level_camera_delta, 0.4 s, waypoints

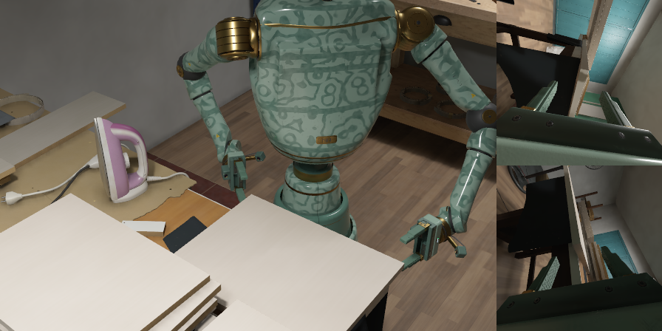R -25 1133 1574, 22 0 -98, 1 -100 1, 80. L 386 1139 1297, -77 0 -64, -1 -100 1, 80. Camera 1146, -1 56 83, 100 1 0

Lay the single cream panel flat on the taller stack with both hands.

R508499466501500501475 L473495480500500500474
